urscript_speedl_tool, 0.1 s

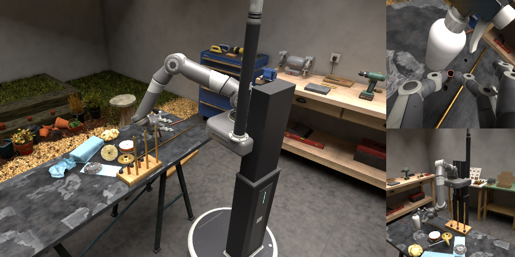R -210 936 1566, 27 66 70, 94 -33 -6, 8, tips 0 -18 175, 30 94 177, 0 14 177, -30 95 176. Base. Camera 1024, 1 51 86, 100 -3 0

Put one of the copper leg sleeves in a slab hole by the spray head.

speedl(in_tool([-0.033, -0.006, -0.014, -0.07, 0.07, -0.07]), a=5)
rq_move(255)
set_thumb([0.000, 0.000, 0.000])
set_index([0.000, 0.000, 0.000])
set_middle([0.000, 0.000, 0.000])
set_ring([0.000, 0.000, 0.000])
set_base([0.000, 0.000, 0.00])
